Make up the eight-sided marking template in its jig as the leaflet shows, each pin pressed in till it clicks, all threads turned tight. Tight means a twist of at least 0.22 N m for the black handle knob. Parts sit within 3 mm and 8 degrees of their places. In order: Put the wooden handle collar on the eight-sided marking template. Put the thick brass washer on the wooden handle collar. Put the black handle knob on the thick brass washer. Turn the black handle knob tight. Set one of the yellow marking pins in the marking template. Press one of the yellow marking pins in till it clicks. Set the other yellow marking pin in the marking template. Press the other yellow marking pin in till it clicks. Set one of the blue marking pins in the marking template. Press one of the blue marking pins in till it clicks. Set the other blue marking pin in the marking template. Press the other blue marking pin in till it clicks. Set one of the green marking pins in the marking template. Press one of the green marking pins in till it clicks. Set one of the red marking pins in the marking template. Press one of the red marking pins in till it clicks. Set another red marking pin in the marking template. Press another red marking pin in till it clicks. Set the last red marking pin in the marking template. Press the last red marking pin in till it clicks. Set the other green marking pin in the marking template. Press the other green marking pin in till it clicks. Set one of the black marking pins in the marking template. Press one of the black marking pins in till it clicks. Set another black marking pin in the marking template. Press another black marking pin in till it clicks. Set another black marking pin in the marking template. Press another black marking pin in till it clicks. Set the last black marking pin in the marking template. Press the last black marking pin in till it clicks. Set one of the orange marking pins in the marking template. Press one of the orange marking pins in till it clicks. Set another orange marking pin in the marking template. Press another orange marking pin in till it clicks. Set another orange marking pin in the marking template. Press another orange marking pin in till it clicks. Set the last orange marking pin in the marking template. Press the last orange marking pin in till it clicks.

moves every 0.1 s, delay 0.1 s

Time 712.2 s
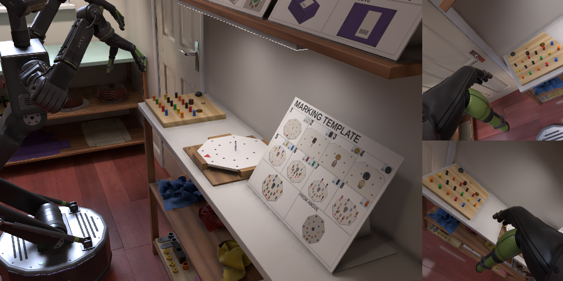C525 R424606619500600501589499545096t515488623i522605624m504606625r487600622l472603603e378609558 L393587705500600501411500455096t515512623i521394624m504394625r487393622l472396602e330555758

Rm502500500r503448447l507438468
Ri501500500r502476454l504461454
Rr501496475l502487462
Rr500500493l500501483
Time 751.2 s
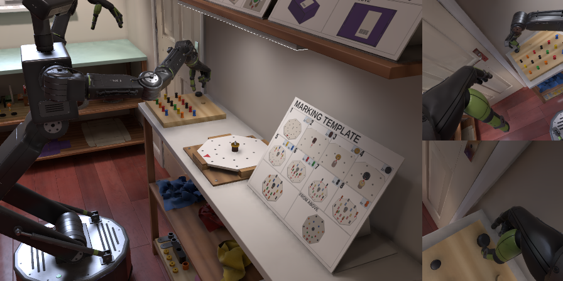C525 R486655722500600499565500576029t515516624i515577625m506544575r490540567l479539560e441627637 L388587720500600501408500462096t515512623i521394624m504394625r487393622l472396602e331571771

hold
hold
R499498498
R500498496
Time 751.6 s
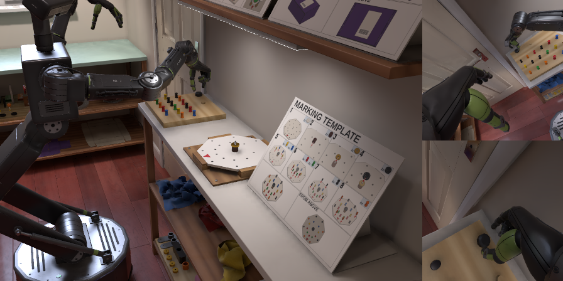C525 R486655722500600500565500576029t515516624i515577625m506544575r490540567l479539560e441627636 L388587720500600501408500462096t515512623i521394624m504394625r487393622l472396602e331571771

R500499496
hold
hold
R499508499t500503500i500498500e501501499
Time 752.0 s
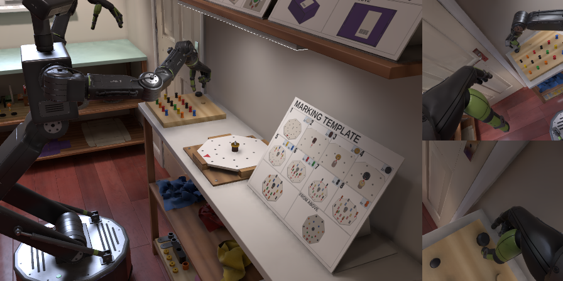C525 R487655721500600500565500576029t515516624i515577625m506544575r490540567l479539560e442628636 L388587720500600501408500462096t515512623i521394624m504394625r487393622l472396602e331571771

R499516500t500505500i500496500
R500517499t500505500i500496500
R500512499t500504500i500496500
R499506499t500504500i500496500
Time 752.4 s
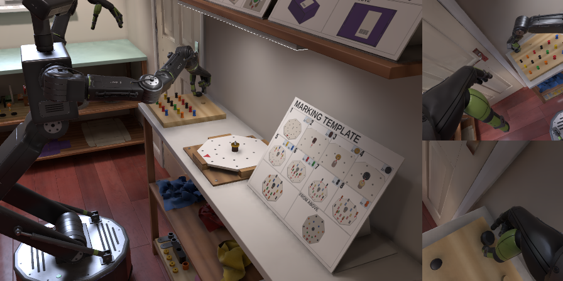C525 R487661721500600500565500576023t515520624i515574625m506544575r490540567l479539560e442630635 L388587720500600501408500462096t515512623i521394624m504394625r487393622l472396602e331571771

R499501499t500504500i500496500
Rt500504500i500496500
Rt500504500i500496500
Rt500502500i500498500r500500499
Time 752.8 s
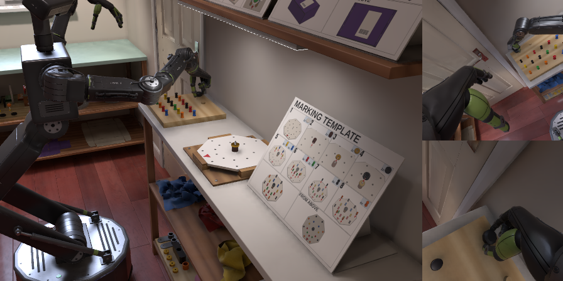C525 R487663722500600500565500576018t516524624i515570625m506543575r490540567l479539560e442631635 L388587720500600501408500462096t515512623i521394624m504394625r487393622l472396602e331571771

Rt500507498i501493498m500500498r500500498l500500498
Rt500512497i501488497m500500497r500500497
Rt500513497i501487497m500500497r500500497l501500497
Rt501514497i502487497m500500497r500500497
